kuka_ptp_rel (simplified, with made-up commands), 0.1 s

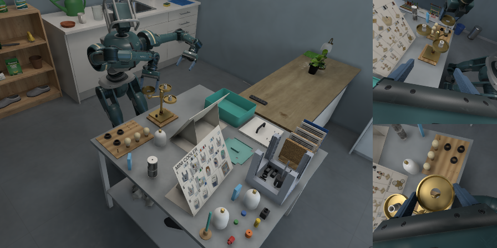R joints 118 15 -108 109 98 -99 -33, 411 -94 270, 24 -45 -86, -87 -50 1, 89. L joints 65 86 -58 111 -41 68 -62, 394 263 309, 14 -81 -57, -99 -17 0, 99. Torso joints 366. Base. Camera 1527 -1063 1193, -48 61 -63, 74 67 8

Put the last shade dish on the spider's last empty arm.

R: PTP_REL {A1 0.16, A2 -0.80, A3 0.25, A4 0.05, A5 0.56, A6 -0.04, A7 0.80}
R: GRIP(78.8)
L: PTP_REL {A1 0.01, A2 0.05, A3 0.02, A4 0.00, A5 0.05, A6 0.03, A7 -0.02}
